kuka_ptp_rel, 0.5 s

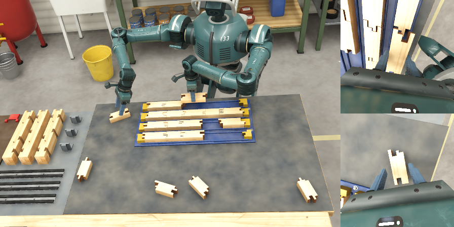R joints 92 71 -99 110 -116 80 86, 475 -396 58, 30 -27 -91, -68 -74 0, 59. L joints 89 6 -90 113 -90 90 39, 289 -55 80, 0 -1 -100, -93 -37 1, 43. Torso joints 363. Base. Camera 1599 593 1332, -63 -38 -68, -42 90 -12

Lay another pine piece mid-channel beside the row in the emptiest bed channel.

R: PTP_REL {A1 -0.18, A2 0.46, A3 0.03, A4 -0.12, A5 -0.11, A6 -0.36, A7 0.32}
L: PTP_REL {A1 -0.71, A2 -0.12, A3 -0.95, A4 -0.14, A5 -1.06, A6 -0.65, A7 0.00}
L: GRIP(33.7)
